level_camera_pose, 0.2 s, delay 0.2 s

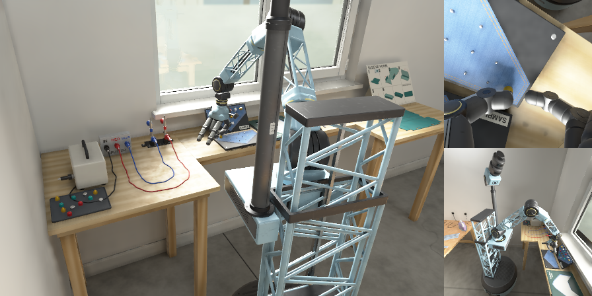R 9 744 1585, -4 100 -3, -62 -5 -78, 16, tips 0 -19 152, 30 124 157, 0 20 160, -30 124 157. Base. Camera 773, 1 46 89, 100 -3 0
R502686646496600497438495422016t500500500i500500500m500500500r500500500 B500500500

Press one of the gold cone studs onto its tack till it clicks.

R501683645496600495438494422024t500493510m500501500 B500500501
